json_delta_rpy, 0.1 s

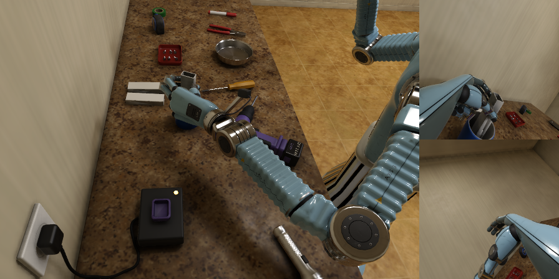R 509 -39 374, 11 98 -17, 95 -5 30, 108, tips 16 23 126, 25 155 127, 7 155 127, -11 156 122, -28 156 103. L 556 361 150, 44 -83 -35, -90 -43 -11, 34, tips 16 -65 127, 25 -116 128, 6 -115 128, -10 -64 57, -22 -63 51. Camera 136 834 655, 37 -54 -75, -77 -64 8

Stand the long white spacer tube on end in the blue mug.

{"left": {"grip": 0.17}}
